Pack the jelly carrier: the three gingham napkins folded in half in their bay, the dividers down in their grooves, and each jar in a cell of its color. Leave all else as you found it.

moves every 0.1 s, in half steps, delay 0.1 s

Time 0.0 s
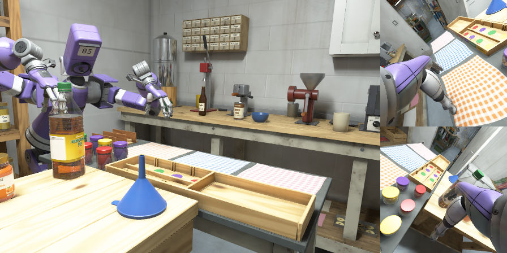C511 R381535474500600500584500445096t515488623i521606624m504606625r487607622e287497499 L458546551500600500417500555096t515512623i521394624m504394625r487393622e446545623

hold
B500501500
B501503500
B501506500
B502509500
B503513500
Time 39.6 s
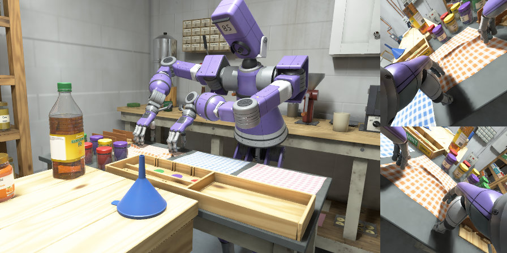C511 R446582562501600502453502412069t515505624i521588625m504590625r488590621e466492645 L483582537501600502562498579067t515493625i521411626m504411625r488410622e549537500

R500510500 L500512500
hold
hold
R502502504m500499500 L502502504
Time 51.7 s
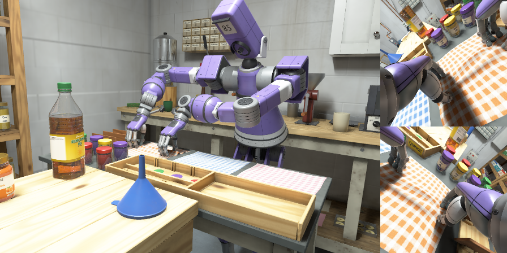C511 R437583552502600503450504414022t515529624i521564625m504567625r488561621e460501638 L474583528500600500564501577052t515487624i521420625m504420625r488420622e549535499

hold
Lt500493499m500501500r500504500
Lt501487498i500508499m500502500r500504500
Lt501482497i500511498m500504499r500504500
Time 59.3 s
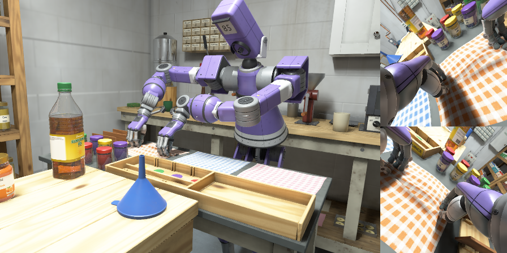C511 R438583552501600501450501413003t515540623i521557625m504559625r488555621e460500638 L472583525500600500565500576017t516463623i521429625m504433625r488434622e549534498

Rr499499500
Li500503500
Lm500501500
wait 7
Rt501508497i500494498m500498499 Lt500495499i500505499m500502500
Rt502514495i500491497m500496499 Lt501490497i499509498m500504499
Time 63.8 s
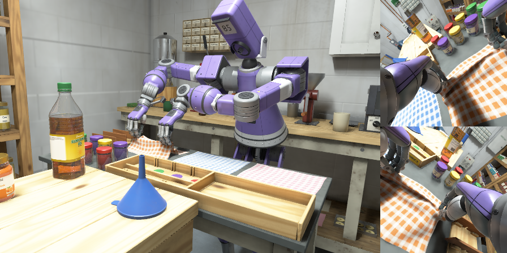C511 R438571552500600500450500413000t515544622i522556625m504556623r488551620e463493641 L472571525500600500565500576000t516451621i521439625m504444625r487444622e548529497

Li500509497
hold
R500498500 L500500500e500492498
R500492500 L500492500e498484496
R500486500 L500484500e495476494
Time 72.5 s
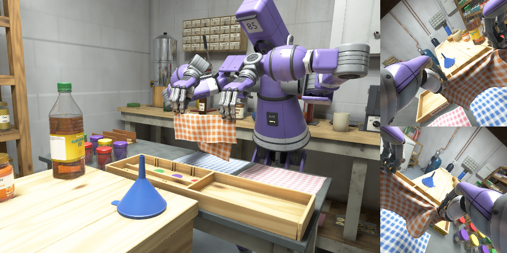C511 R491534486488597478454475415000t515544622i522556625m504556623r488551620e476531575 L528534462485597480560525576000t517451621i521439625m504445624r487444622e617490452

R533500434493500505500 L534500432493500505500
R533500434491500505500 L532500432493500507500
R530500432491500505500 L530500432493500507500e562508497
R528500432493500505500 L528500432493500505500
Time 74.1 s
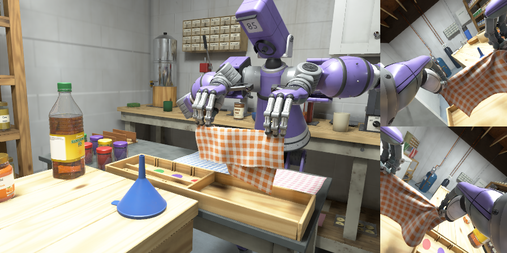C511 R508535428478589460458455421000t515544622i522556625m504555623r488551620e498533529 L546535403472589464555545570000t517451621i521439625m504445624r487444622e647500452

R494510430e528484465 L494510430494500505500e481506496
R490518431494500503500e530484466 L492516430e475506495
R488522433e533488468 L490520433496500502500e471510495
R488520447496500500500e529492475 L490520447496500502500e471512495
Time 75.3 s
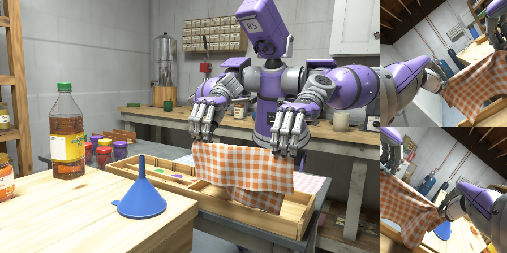C511 R505540408477587456459450424000t515544622i522556625m504555623r488551620e508529520 L543540383470587461553550568000t517451621i521439625m504445624r487444622e639503450

hold
hold
hold
hold
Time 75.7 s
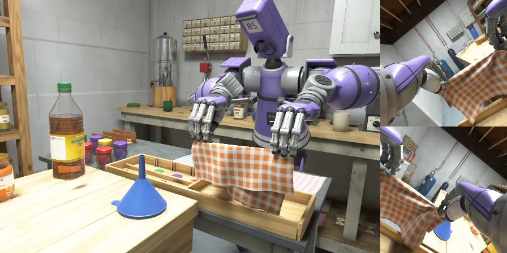C511 R505540408477587456459450424000t515544622i522556625m504555623r488551620e508529520 L543540383470587461553550568000t517451621i521439625m504445624r487444622e639503450

hold
hold
hold
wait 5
R500508500 L500504502
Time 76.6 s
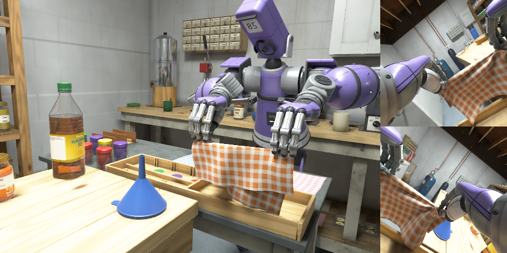C511 R505540408477587456459450424000t515544622i522556625m504555623r488551620e508529520 L543540383470587461553550568000t517451621i521439625m504445624r487444622e639503450

R502516502 L500506502
R504524504 L500510502
R504528504 L500512502
R504530504 L500514504
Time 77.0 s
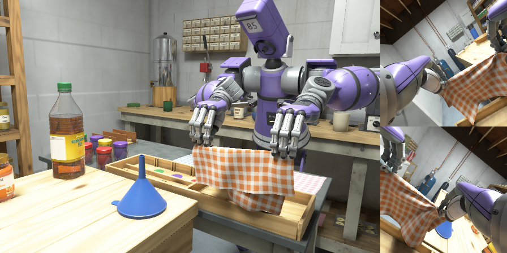C511 R506544409477587456459450424000t515544622i522556625m504555623r488551620e508531520 L543542384470587461553550568000t517451621i521439625m504445624r487444622e639504450

R504528504 L500514504
R504524504 L503512506
R504524504 L503512508
R502520504 L505512511
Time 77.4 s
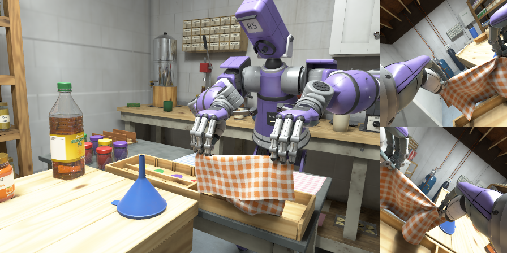C511 R507550409477587456459450424000t515544622i522556625m504555623r488551620e509534521 L543544385469587461553550568000t517451621i521439625m504445624r487444622e640506450

R502518504 L510514517
R502518504 L514514520
R504514504 L515512524
R504514504 L515514524
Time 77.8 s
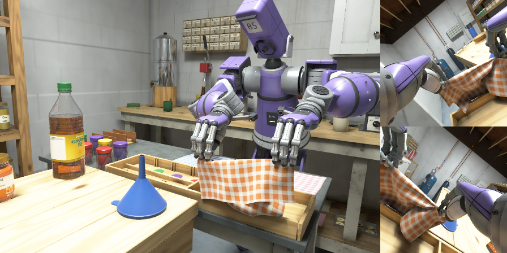C511 R507553410477587456459450424000t515544622i522556625m504555623r488551620e509537522 L546547389470587461553550568000t517451621i521439625m504445624r487444622e644508451

R504514504 L514514520
R505516506 L512518519500502500500
R505514507 L512520517
R505512507 L510524517
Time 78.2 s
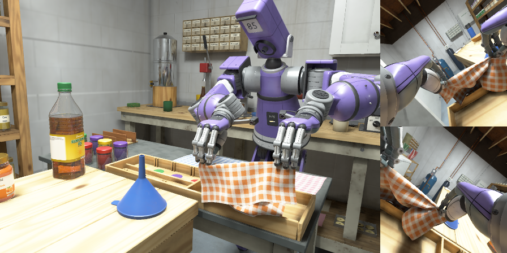C511 R508556411477587456459450424000t515544622i522556625m504555623r488551620e509539524 L549551393469587461554550568000t517451621i521439625m504445624r487444622e648510452

R505510507 L508520515
R505510507 L507520511
L505512507
R500502502 L502508504
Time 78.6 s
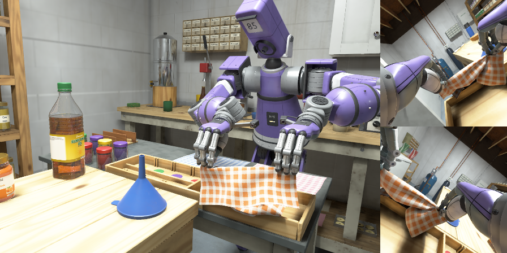C511 R509558413477587456459450424000t515544622i522556625m504555623r488551620e509540525 L550554396469587461554550568000t517451621i521439625m504445624r487444622e649512453

hold
hold
R500500500
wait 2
L500496500
R502496502 L500490500e498490498
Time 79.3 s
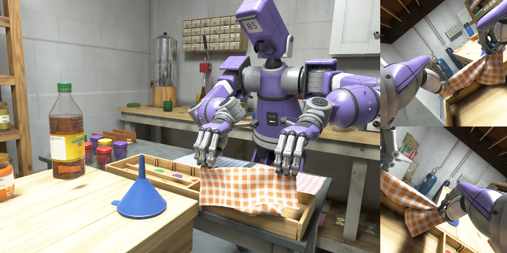C511 R509558413477587456459450424000t515544622i522556625m504555623r488551620e509540525 L550555396469587461554550568000t517451621i521439625m504445624r487444622e649512453

R505492506 L500484498e500484498
R505490509e490494503 L500480498
R505490509 L500476500
R505486509 L500474500
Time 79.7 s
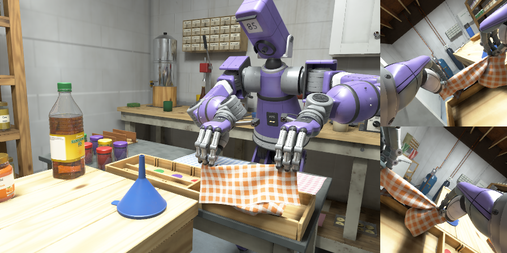C511 R510556414477587456459450424000t515544622i522556625m504555623r488551620e507540525 L550550395469587461554550568000t517451621i521439625m504445624r487444622e650509452

R507488511 L500476498
R507486511 L500474498
R508486513 L500474498
R508484515 L502474500
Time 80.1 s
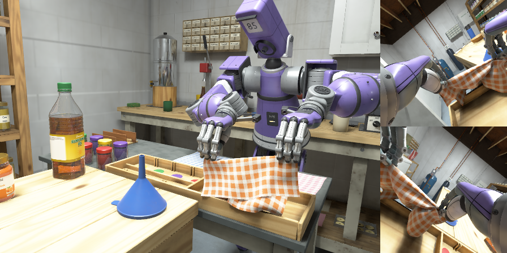C511 R512553416477587456459450424000t515544622i522556625m504555623r488551620e506540526 L550545395469587461554550568000t517451621i521439625m504445624r487444622e650507452

R506484513 L504478500
R503486510 L502482498
R501492506 L502490498
hold
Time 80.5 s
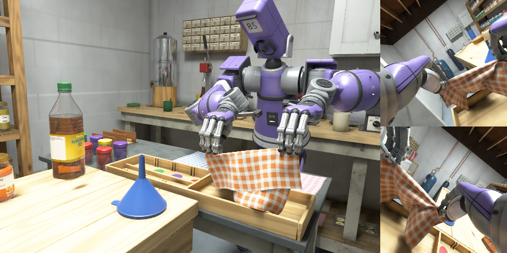C511 R513551419477587456459450424000t515544622i522556625m504555623r488551620e505540527 L550542395469587461554550568000t517451621i521439625m504445624r487444622e650505453

hold
hold
hold
hold
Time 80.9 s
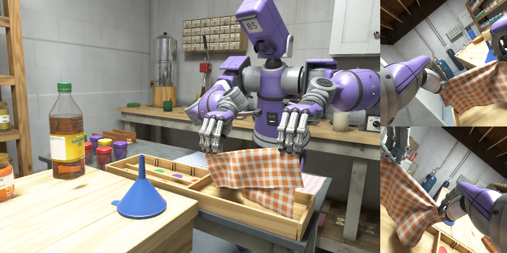C511 R512551419477587456459450424000t515544622i522556625m504555623r488551620e505540527 L550542395469587461554550568000t517451621i521439625m504445624r487444622e650505453

hold
hold
hold
hold
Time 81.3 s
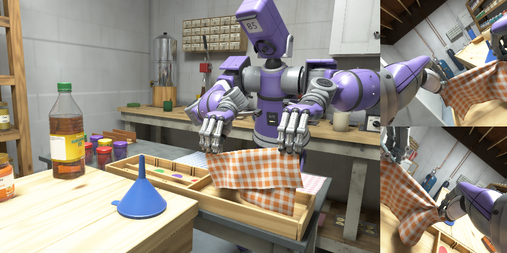C511 R512551419477587456459450424000t515544622i522556625m504555623r488551620e505540527 L550542395469587461554550568000t517451621i521439625m504445624r487444622e650505453

hold
hold
hold
hold
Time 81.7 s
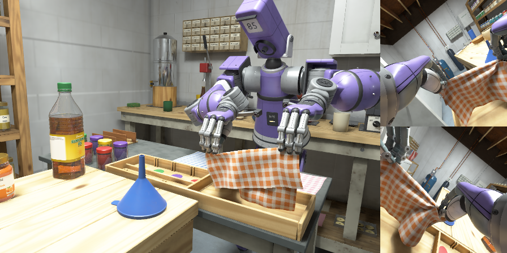C511 R512551419477587456459450424000t515544622i522556625m504555623r488551620e505540527 L550542395469587461554550568000t517451621i521439625m504445624r487444622e650505453

hold
hold
hold
hold
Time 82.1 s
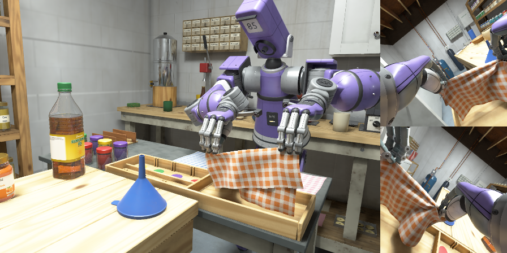C511 R512551419477587456459450424000t515544622i522556625m504555623r488551620e505540527 L550542395469587461554550568000t517451621i521439625m504445624r487444622e650505453

hold
hold
hold
hold
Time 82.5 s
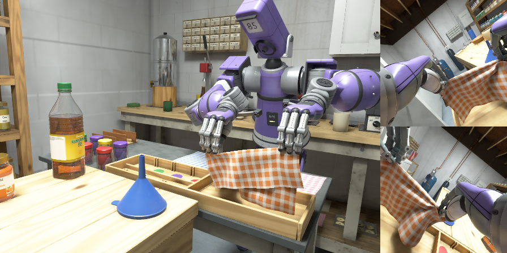C511 R512551419477587456459450424000t515544622i522556625m504555623r488551620e505540527 L550542395469587461554550568000t517451621i521439625m504445624r487444622e650505453

hold
hold
hold
hold
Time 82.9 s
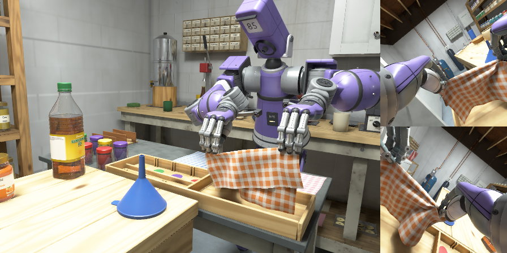C511 R512551419477587456459450424000t515544622i522556625m504555623r488551620e505540527 L550542395469587461554550568000t517451621i521439625m504445624r487444622e650505453

hold
hold
hold
hold
R498488498 L498488496
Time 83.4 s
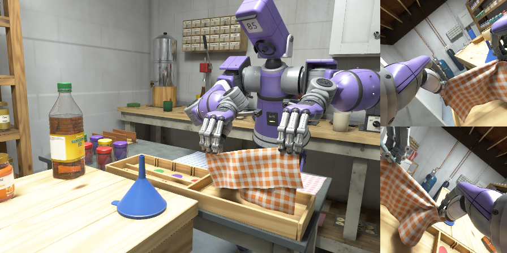C511 R512551419477587456459450424000t515544622i522556625m504555623r488551620e505540527 L550542395469587461554550568000t517451621i521439625m504445624r487444622e650505453

R495474493 L493476491
R488462487 L488464483
R484464482 L484462480
R481472476 L479472472
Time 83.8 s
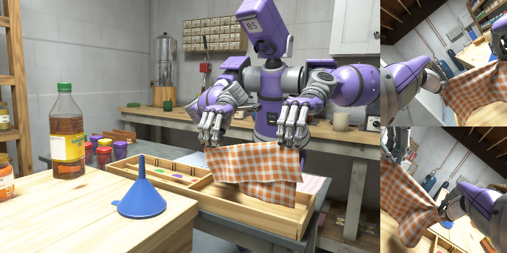C511 R511544416477587456459450424000t515544622i522556625m504555623r488551620e505536525 L548536392469587461554550568000t517451621i521439625m504445624r487444622e648502452

R478486468 L478486466e467486494
R471494459 L471496457e457490493
R466498450 L466498450e449494494
R464500448 L464500448e443500494
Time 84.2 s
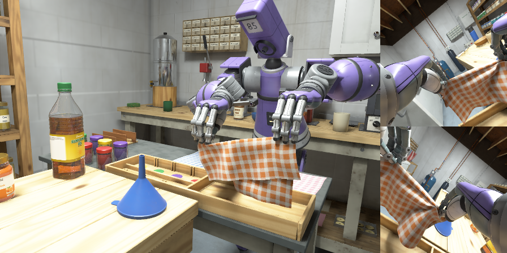C511 R505542408477587456459451423000t515544622i522556625m504555623r488551620e508530520 L542534384469587461554550568000t517451621i521439625m504445624r487444622e639500450

R466500450 L468500449e443496496
R474502463 L476502463
R485504478 L487502477
R495518493 L497518494
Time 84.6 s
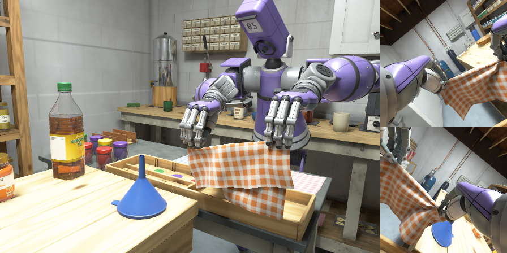C511 R500543400477587456459451423000t515544622i522556625m504555623r488551620e514525515 L537534376469587461554550568000t517451621i521439625m504445624r487444622e630500450

R498532500 L502534504
R500536504 L505536507
R503528506 L507528511
R510520513 L512518517
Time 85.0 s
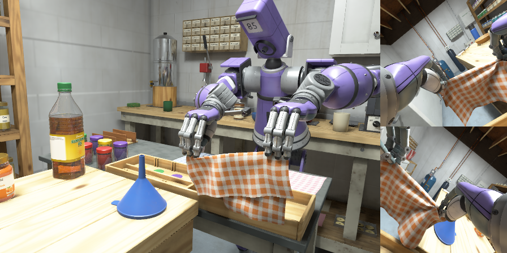C511 R500549401477587456459450424000t515544622i522556625m504555623r488551620e514528516 L538540377469587461554550568000t517451621i521439625m504445624r487444622e631504450

R512516519 L517516522
R515512524 L519512528
R519512528e480520520 L522512532
R520510530 L522510532
